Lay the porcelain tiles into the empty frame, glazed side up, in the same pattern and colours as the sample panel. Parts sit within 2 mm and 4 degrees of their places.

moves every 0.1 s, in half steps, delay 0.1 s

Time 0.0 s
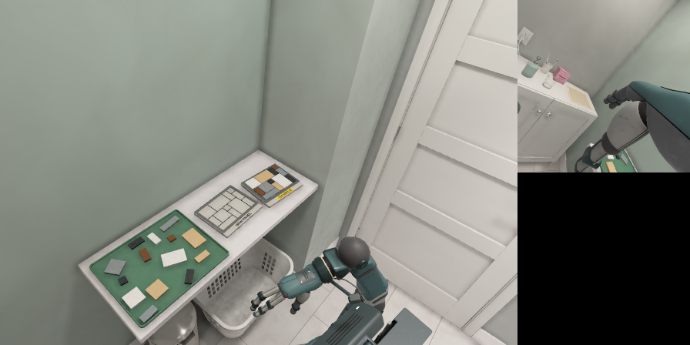C541 R524697352456588480416452473096t515488623i521606624m504606625e605746387

hold
R500498500
R500494500e500494500
R500486500e502486501
R500480500e502478501
R500474500e502472501
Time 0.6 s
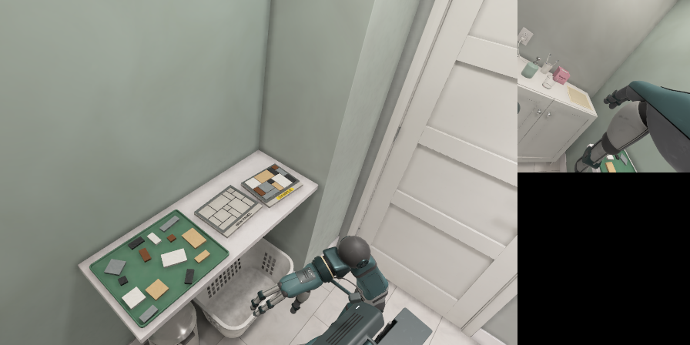C541 R524696352456588480416452473096t515488623i521606624m504606625e604745387

R500466500e502466501
R500460500e502460501
R500454500e498456499
R500450500e493454496
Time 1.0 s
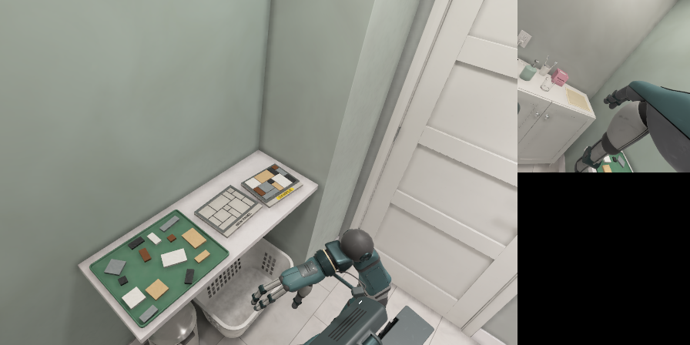C541 R524689352456588480416452473096t515488623i521606624m504606625e604738387

R500444500e482452493
R500452500e490456497
R500458500e500458500
R502456501e500458500
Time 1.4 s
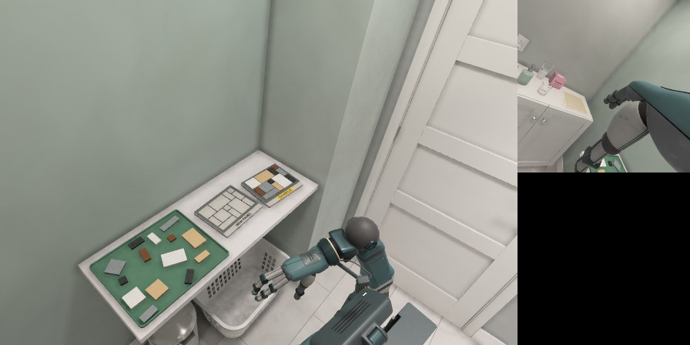C541 R524679352456588480416452473096t515488623i521606624m504606625e602728386

R500456500e500456500
R500456500e500456500
R500456500e500456500
R500458500e504456501
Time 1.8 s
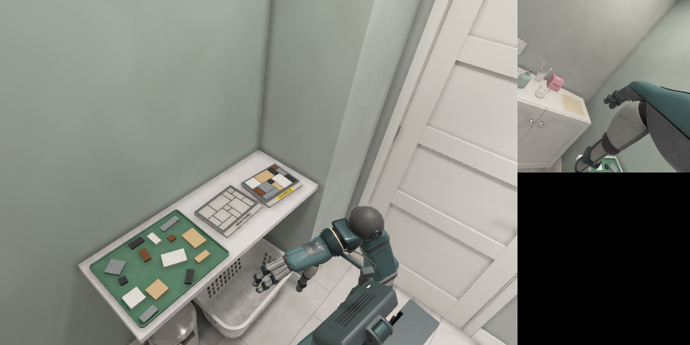C541 R524669352456588480416452473096t515488623i521606624m504606625e602719386

R500458500e502456501
R502458501e502458501
R500458500e502458501
R500456500e500458500
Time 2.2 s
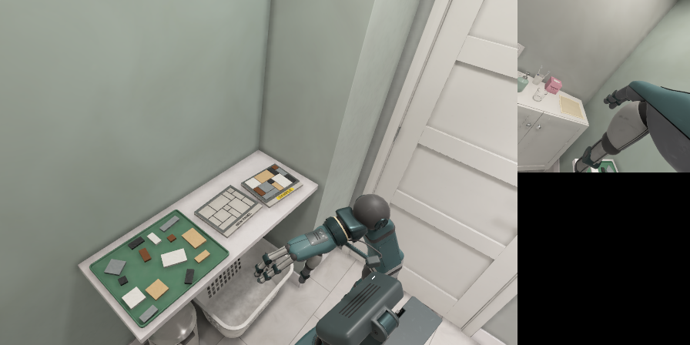C541 R524660352456588480416452473096t515488623i521606624m504606625e602710386

R500456500e500458500
R500458500e502458501
R500456500e498458499
R500456500e500458500
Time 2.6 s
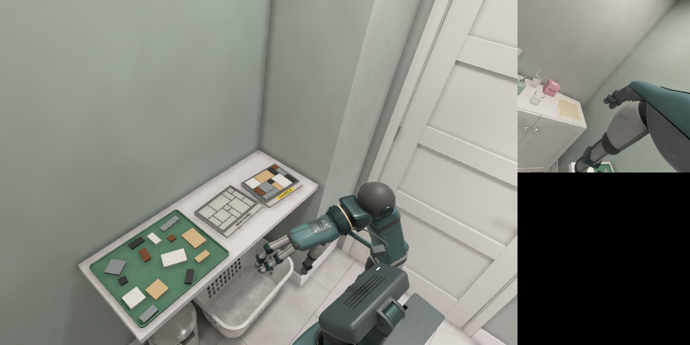C541 R524651352456588480416452473096t515488623i521606624m504606625e602701386

R500458500e504458501
R500456500e500456500
R500456500e500458500
R500458500e503458500
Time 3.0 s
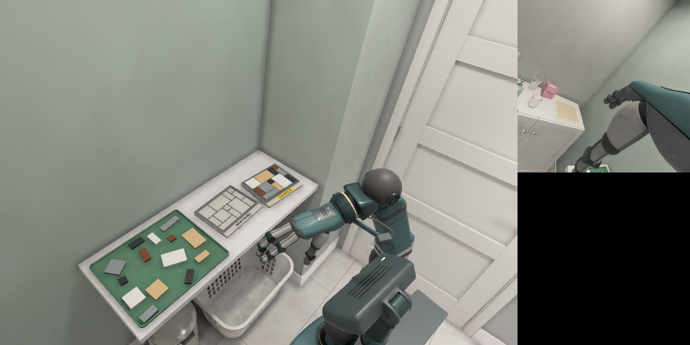C541 R524641352456588480416452473096t515488623i521606624m504606625e602692386

R500458500e500458500
R502458501e500458500
R500460500e502458501
R500458500e500458500
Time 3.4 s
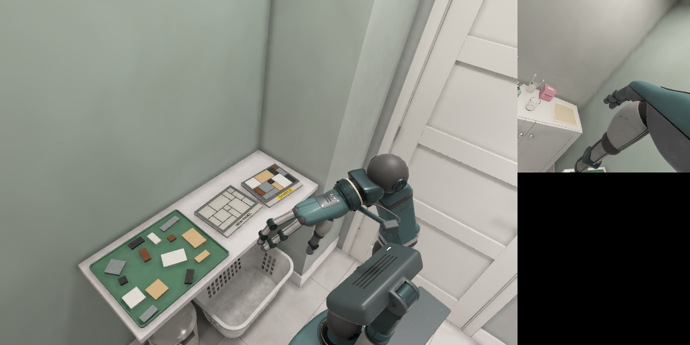C541 R524633352457588480416452473096t515488623i521606624m504606625e602683386

R500458500e502458501
R500460500e504458501
R500458500e502458501
R500454500e498456499
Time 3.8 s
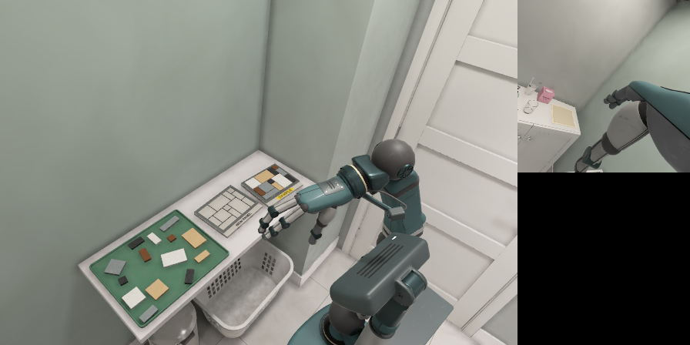C541 R524624352457588480416453473096t515488623i521606624m504606625e602674386

R500454500e498456499
R500456500e498456499
R502456501e500458500
R500460500e504458501
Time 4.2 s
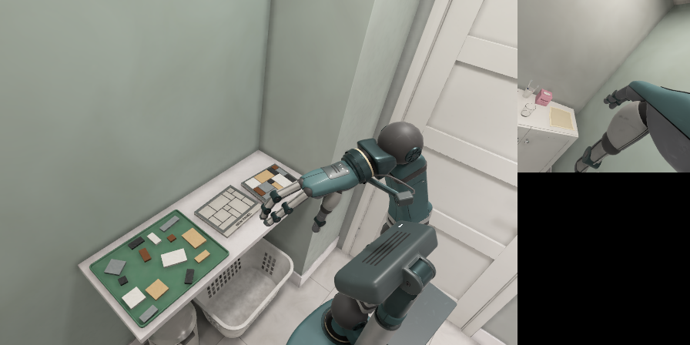C541 R524614352456588480416452473096t515488623i521606624m504606625e602665386

R500458500e502458501
R500458500e500458500
R500458500e500458500
R500462500e506460502
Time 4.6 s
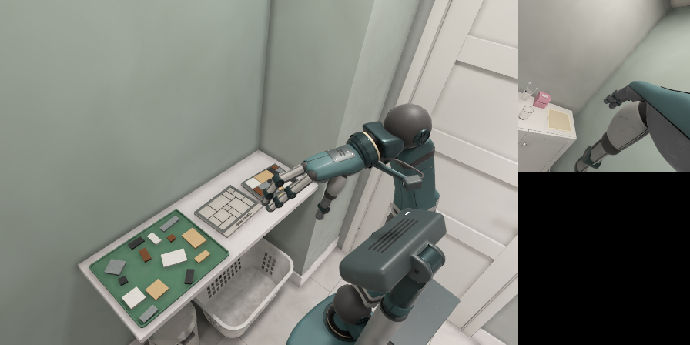C541 R524606352456588480416452473096t515488623i521606624m504606625e602656386

R500468500e516460506
R500474500e516468506
R502482501e507478504
R500488500e500490500
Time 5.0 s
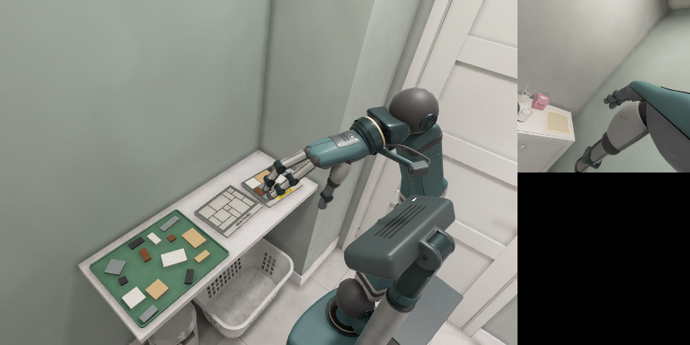C541 R524599352456588480416452473096t515488623i521606624m504606625e604648387

hold
R500498500
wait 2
E500503
E500520
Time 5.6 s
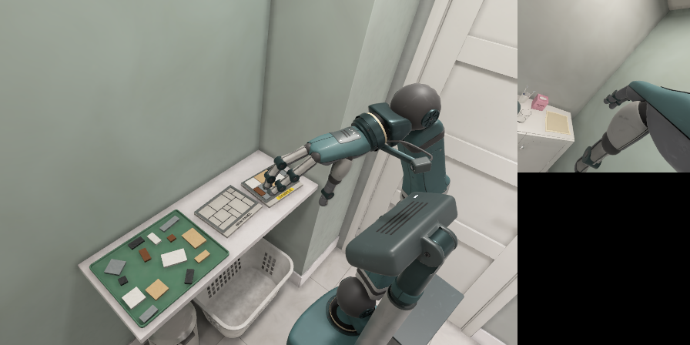C541 R524597352456588480416452473096t515488623i521606624m504606625e605646387

E500547
E500570
E500574
E500555
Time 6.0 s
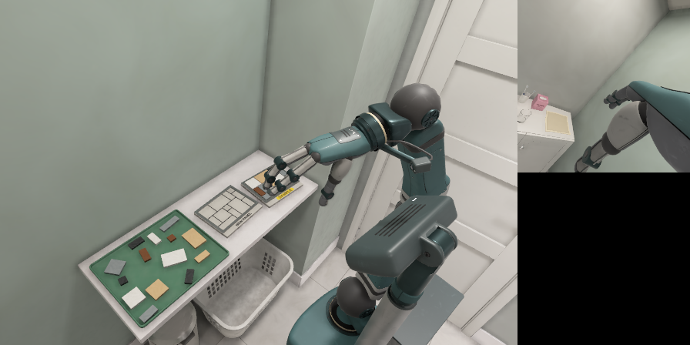C541 R524597352456588480416452473096t515488623i521606624m504606625e605646387

hold
hold
hold
hold
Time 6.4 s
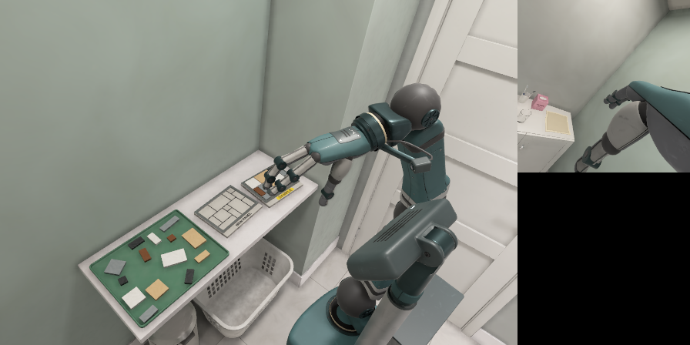C541 R524597352456588480416452473096t515488623i521606624m504606625e605646387

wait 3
Ri499500500m500496500
Ri497500500m500476497
Ri496500500m501449480
Ri495500500m502444456
Rm502463456
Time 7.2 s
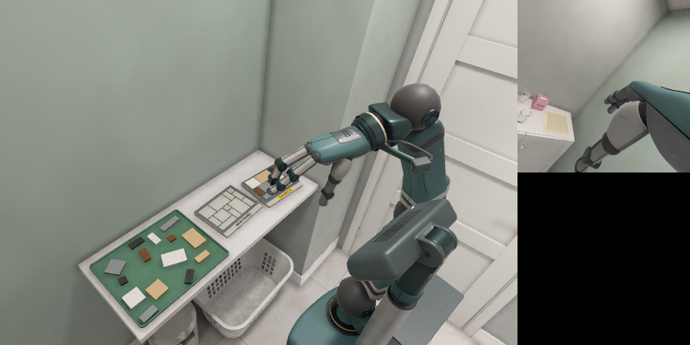C541 R524597352456588480416452473091t515488623i519606624m504581622e605646387

Rm501486471
hold
Rm500499494
hold
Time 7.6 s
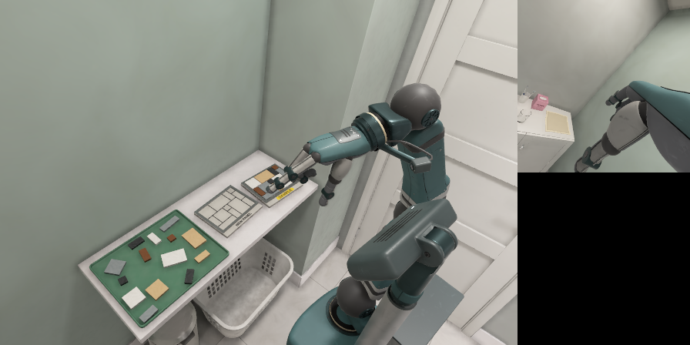C541 R524597352456588480416452473072t515488623i515605624m506544578e605646387

hold
hold
hold
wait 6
B505500500
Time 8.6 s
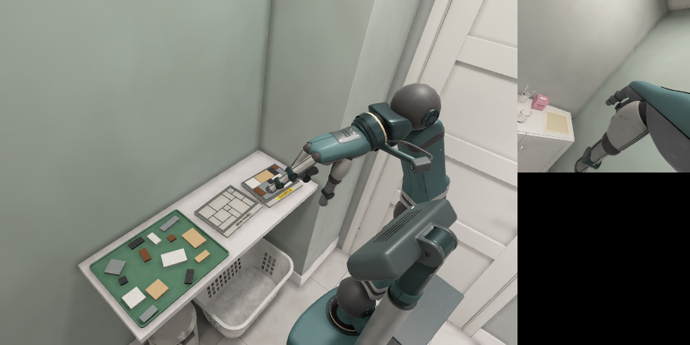C541 R524597352456588480416452473072t515488623i515605624m506544574e604646387

B517500500
B531500500
B538500500
B533500500
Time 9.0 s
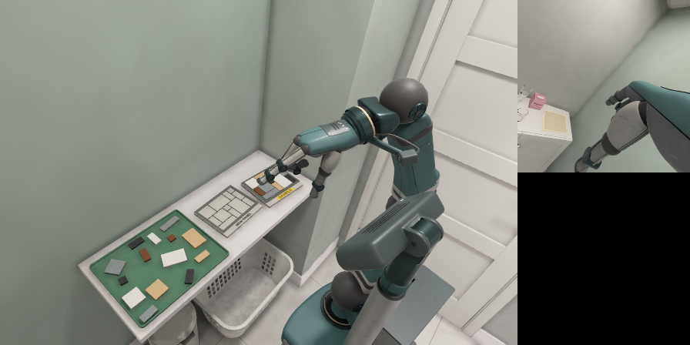C541 R520597357456588480416452473072t515488623i515605624m506544574e600646392

B518500500
hold
hold
hold
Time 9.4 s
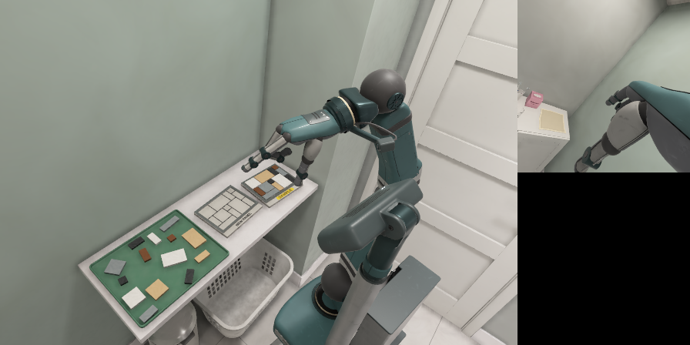C541 R514597364457588480416452473072t515488623i515605624m506544574e595646399

hold
hold
hold
hold
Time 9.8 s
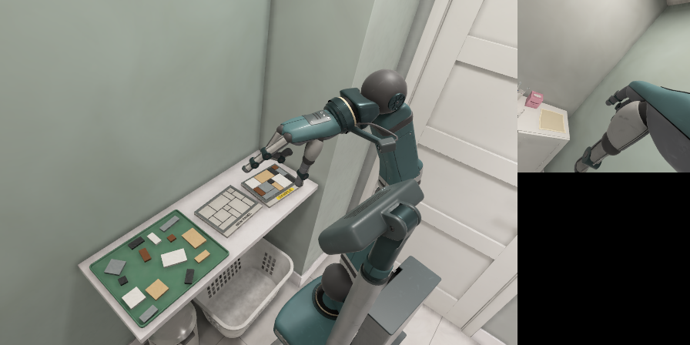C541 R514597364456588480416452473072t515488623i515605624m506544574e595646399

hold
hold
hold
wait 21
R481504505500506497500t500504501i500492501
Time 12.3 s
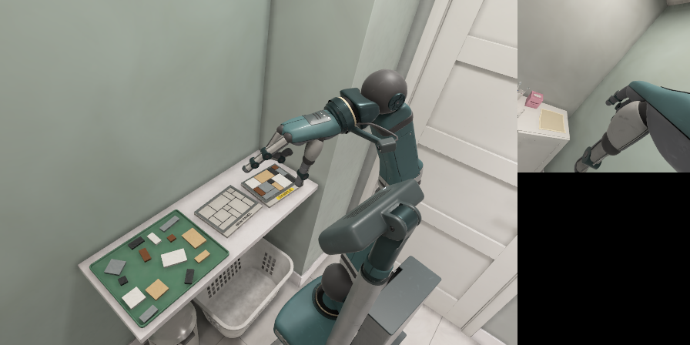C541 R514597364456588480416452473072t515488623i515605624m506544574e595646399

R458512509499510494500t500512502i500483502
R434532513499516492500t500511501i500484501
R424552520498518490500t500513500i500487500
R423564527498520490500t500510500i500488500
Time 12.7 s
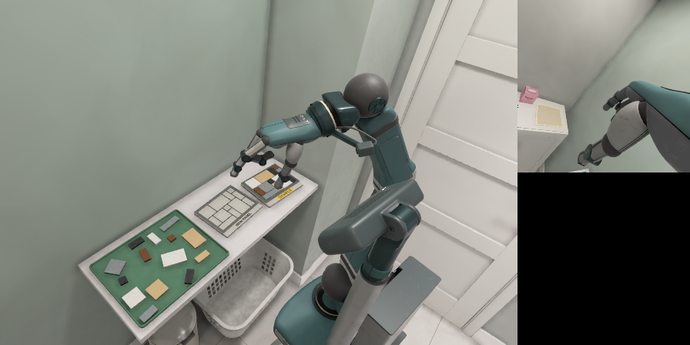C541 R504602366459590483412456481053t515499625i515589625m506544574e592646397

R423570533498520490500t500511500i500487500
R427572535498520490500t500513500i500488500
R430574538496520492500t500511500i500495500
R434574542496518492500t500510500i500497500
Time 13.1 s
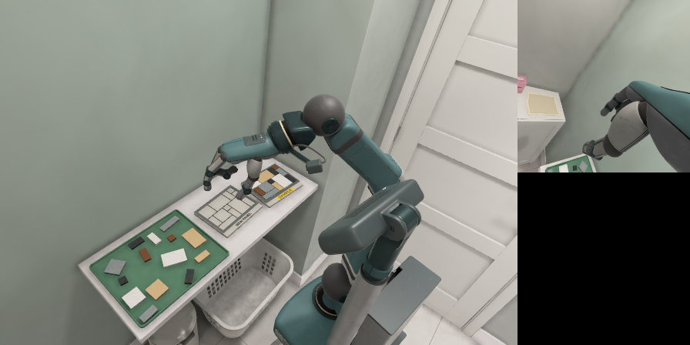C541 R489617372464592486407463494032t515512625i515575625m506544574e593646395

R436576546496518492500t500501500i500496500
R438578547498518493500t500509498i501486497m500500498
R439578548498516493500t500502500i500497500m501500500
R443578549498516493500t501514498i501490498m500500498
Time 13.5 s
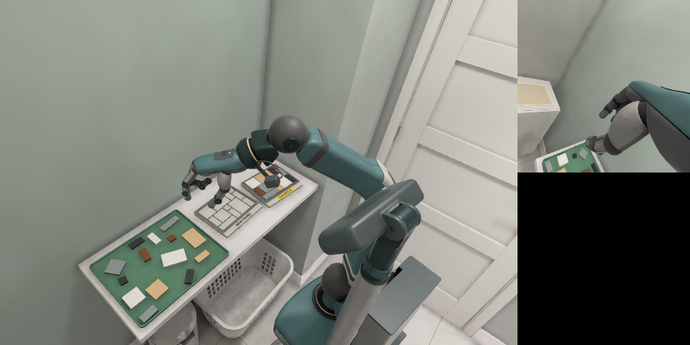C541 R476633381468594488405469507020t515520624i516567624m506544573e592646394

R447580552496516492500t500499501i499507502m500500501
R448580553495516493500i499506501
R450580554497516495500
R454580555497516495500m500500501
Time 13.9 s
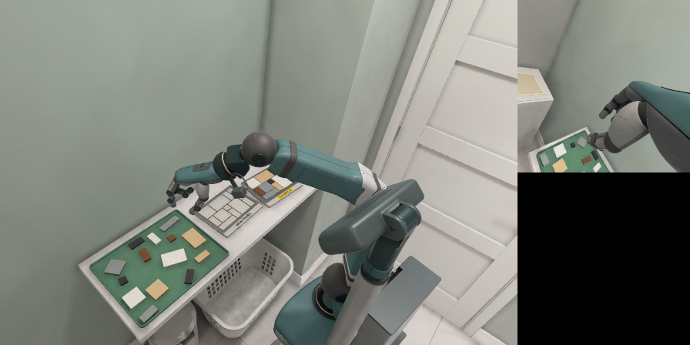C541 R464650391472595489405474519020t515522624i515571626m506544574e588645392

R455580557497516495500
R457580558497516495500
R459582559497514495500
R463582560497514495500
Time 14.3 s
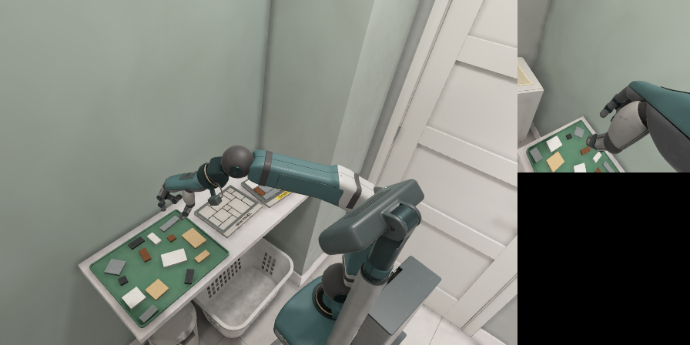C541 R455667402475596489407479530023t515521625i515573626m506544574e582645392

R464582561497514495500
R466582563497514495500
R466582563497514495500
R469582562497514495500
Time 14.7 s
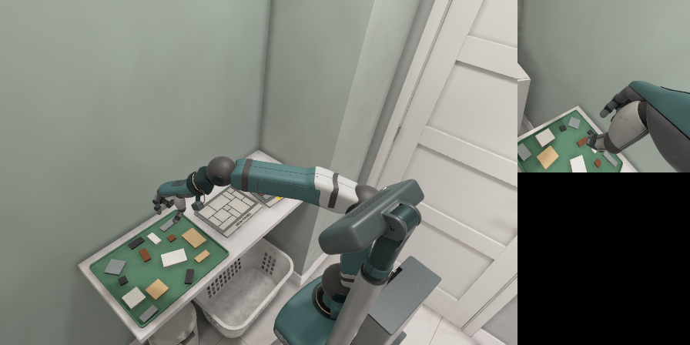C541 R447685414478597489410484540023t515521625i515573626m506544574e574645394

R472584562497514495500
R474584562495514496500
R476584563495514496500
R477584565497512495500
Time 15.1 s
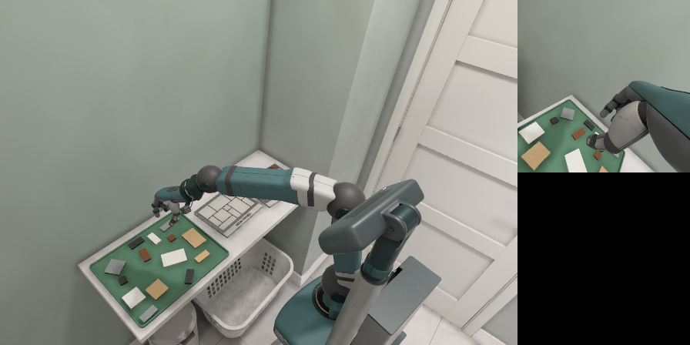C541 R441702427480597487414489550023t515521625i515573626m506544574e564646397

R477584565498512496500
R480586564497512497500
R483586564497514497500
R484586562495512496500
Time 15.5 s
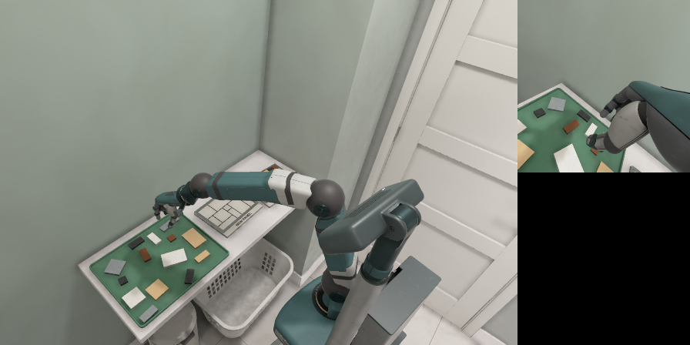C541 R436721440482597487418493557023t515521625i515573626m506544574e553649402

R484588562495512496500
R486588561497512497500
R489588561497512497500
R491588558497510497500
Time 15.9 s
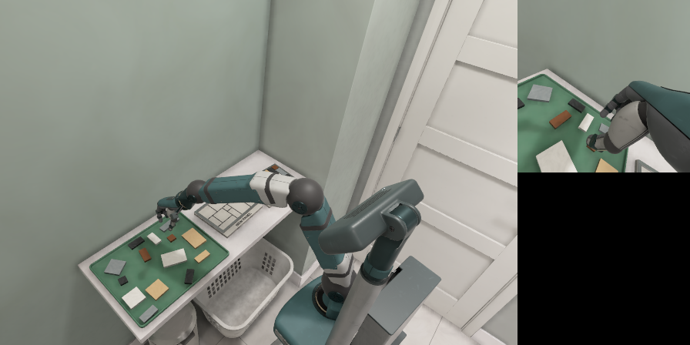C541 R433739452484598485424497565023t515521625i515573626m506544574e542655409

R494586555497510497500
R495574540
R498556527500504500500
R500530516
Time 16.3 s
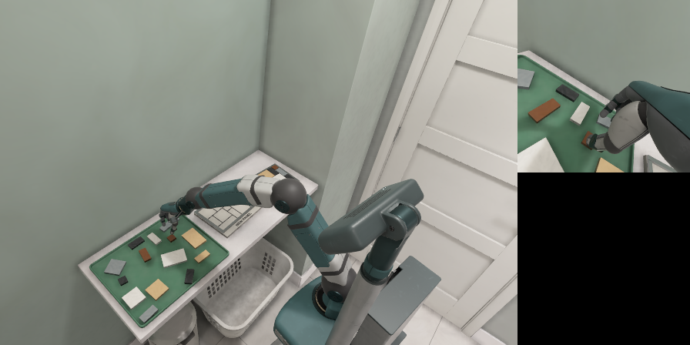C541 R431756461485598484428500569023t515521625i515573626m506544574e532662416

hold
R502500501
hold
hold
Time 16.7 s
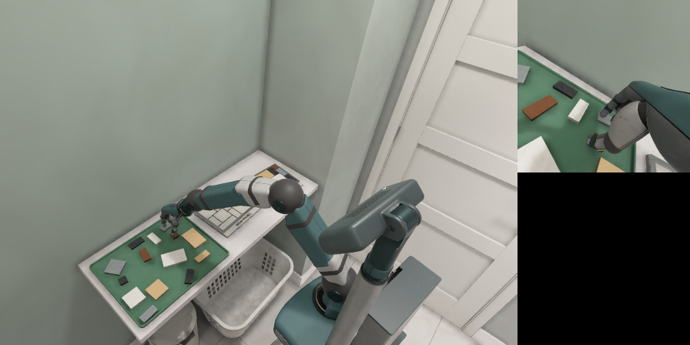C541 R432758463485598484428500569023t515521625i515573626m506544574e531664418

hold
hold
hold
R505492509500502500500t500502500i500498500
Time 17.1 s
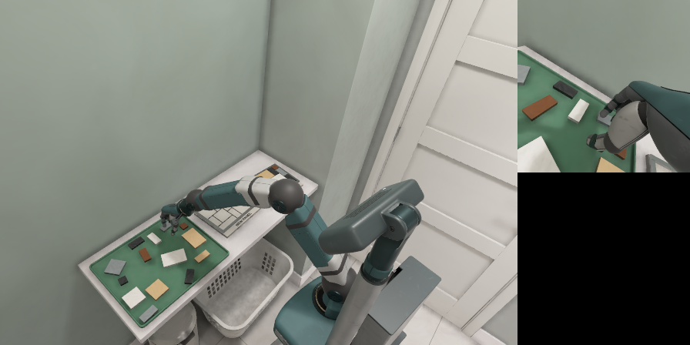C541 R432758463485598484428500569023t515521625i515573626m506544574e531664418

R513486522499506502500
R526492540499510502500
R538508555499514502500
R539530559499514502500
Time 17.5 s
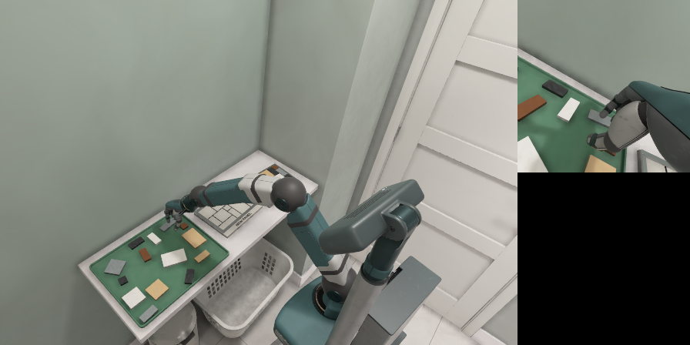C541 R435757468483597485432500573020t515522625i515571626m506544574e532663419

R536544551498512499500
R523546535500508500500
R513540519500504500500
R506524508
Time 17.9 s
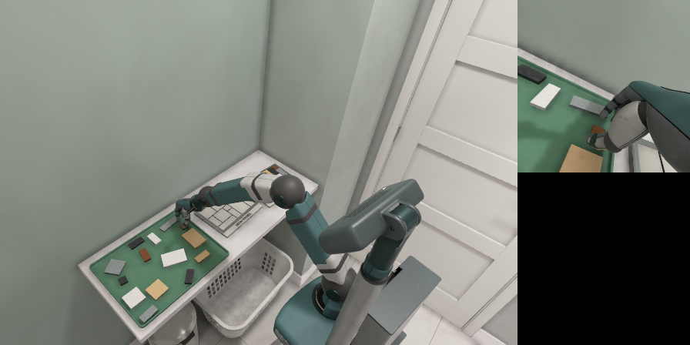C541 R441765477481597485437500578020t515522625i515571626m506544574e532665424

hold
hold
hold
R502508507505490494500
R504516514510482488500
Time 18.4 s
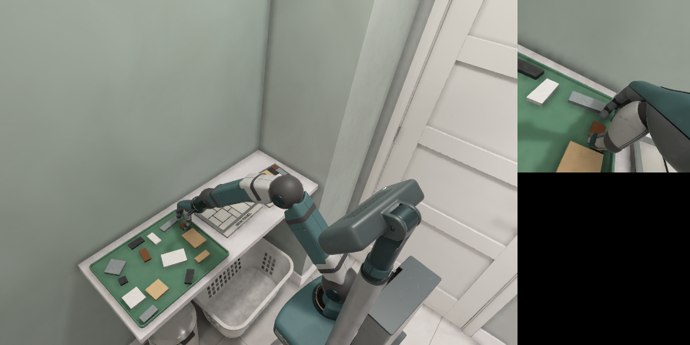C541 R442768478482597485438500578020t515522625i515571626m506544574e532666425

R504522511508486491500
R502522504
R500516500
R500506500
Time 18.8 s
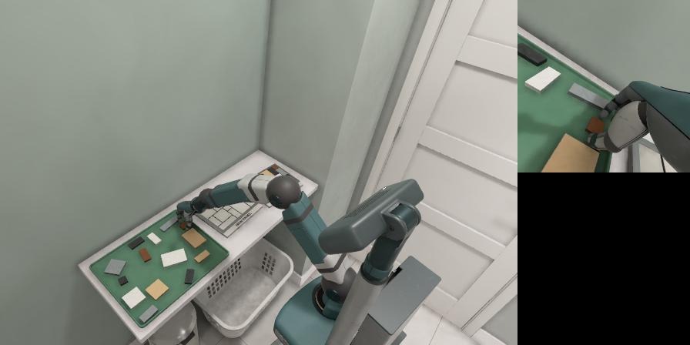C541 R442772480489599489431500573020t515522625i515571626m506544574e530669426

hold
hold
R500502500t500511500i500494500
R500500500
Rt500506500i500494500
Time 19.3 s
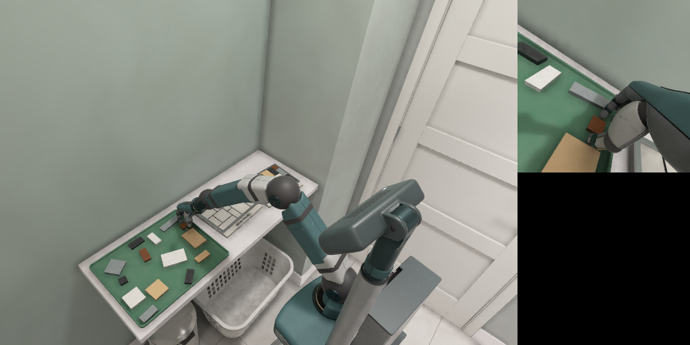C541 R442772480489599489431500573019t515523625i515570626m506544574e530669427

Rt500501499i500497499
Rt500504498i501493498m500500498
Rt500505498m500500497
Rt500506499
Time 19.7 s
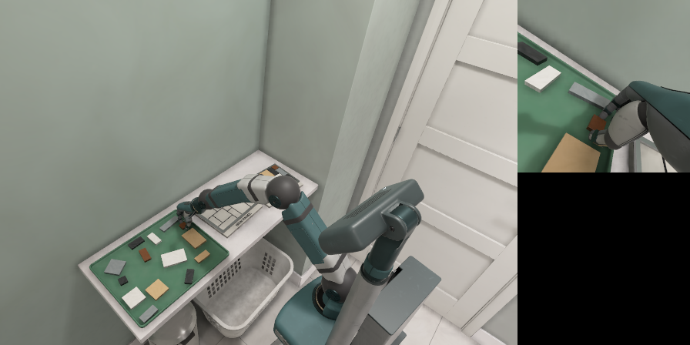C541 R442772480489599489431500573012t515528625i515567625m506544574e530669426

R500500500501498498500i500495499m500500497
R497498500508488494500
R496500499515476489500m500500497
R497500497517470486500
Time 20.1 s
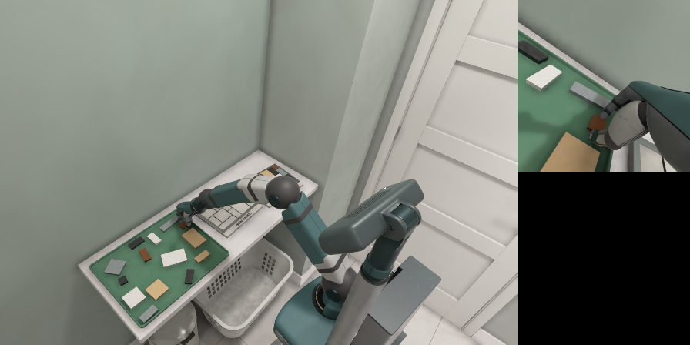C541 R442772480491599490429500570012t515528625i515566625m506544570e530669426

R498500496517468486500
R498500496519468487500
R498500496519470490500
R498500496519470490500
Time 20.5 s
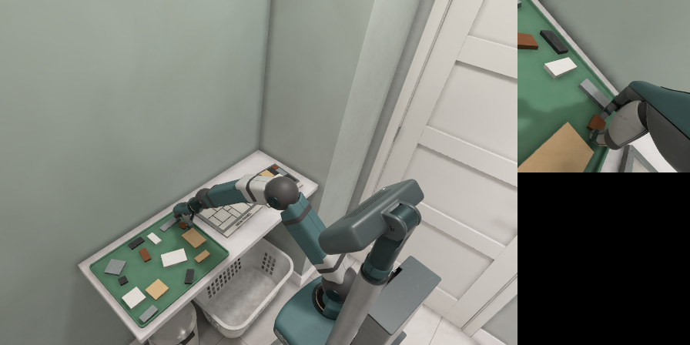C541 R442772480501600502415500552012t515529625i515567625m507544568e529670426

R498502496520470491500
R498502496522468492500
R501502496522470492500
R501502496522470492500
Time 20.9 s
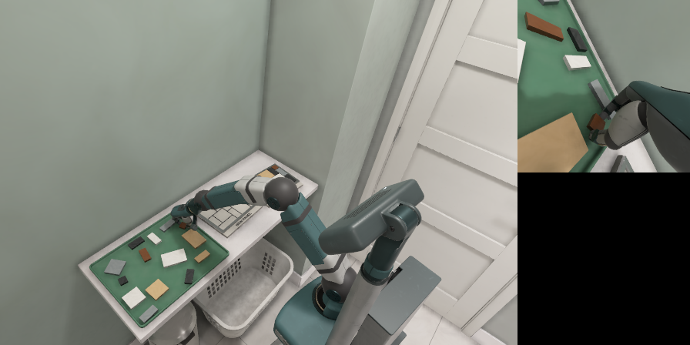C541 R442772479506598518405500532012t515529625i515567625m507544568e528669425

R501504496525470495500
R502504494525472498500
R502504494525472498500
R501504496527474499500
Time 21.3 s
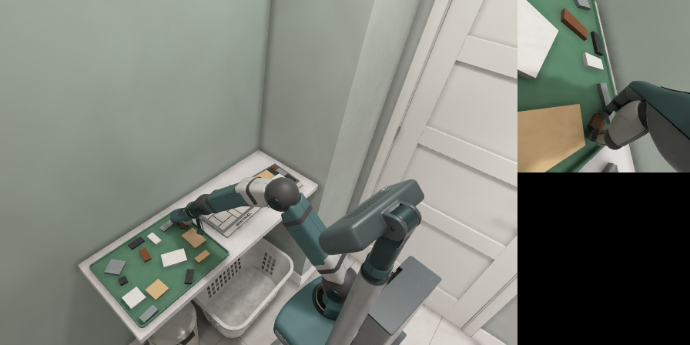C541 R442772479504593536401500511011t515529625i515567625m507544568e529668424

R503504497524478499500
R501500498506496499500
R499494502484514500500t500504499i501495499m500500499
R498490506473526501500
